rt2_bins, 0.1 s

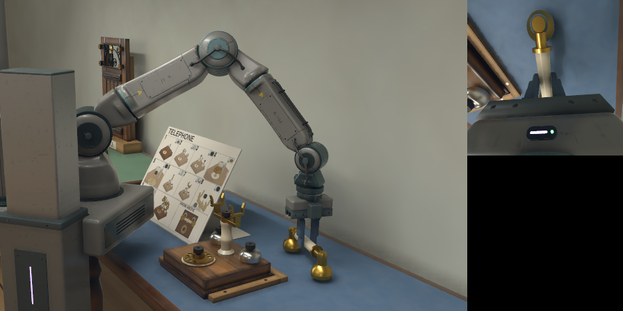R 178 -548 64, 0 0 -100, 54 -84 0, 23. Base. Camera -1191 -728 606, 94 26 -23, 27 -96 2

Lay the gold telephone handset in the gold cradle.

0 126 133 143 128 128 132 254 128 128 128
